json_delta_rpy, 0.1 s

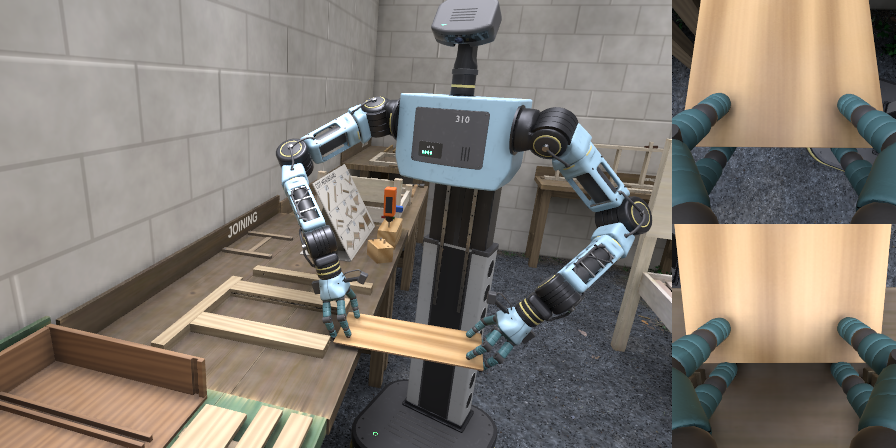R 404 -99 803, -11 31 -94, 94 33 -1, 76, tips 19 -46 131, 19 46 131, -19 46 130, -19 -46 131. L 299 200 799, 21 -61 -76, -94 -33 0, 76, tips 19 46 131, 19 -46 131, -19 -46 132, -19 46 131. Base. Camera 1227 416 1376, -79 -53 -31, -57 82 4

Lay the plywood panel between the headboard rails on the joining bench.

{"right": {"position": {"x": 0.4, "y": -1.4, "z": -0.5}, "rotation": {"roll": 0.1, "pitch": 0.0, "yaw": -0.3}}, "left": {"position": {"x": 1.4, "y": -0.9, "z": -0.5}, "rotation": {"roll": 0.0, "pitch": 0.0, "yaw": -0.3}}}
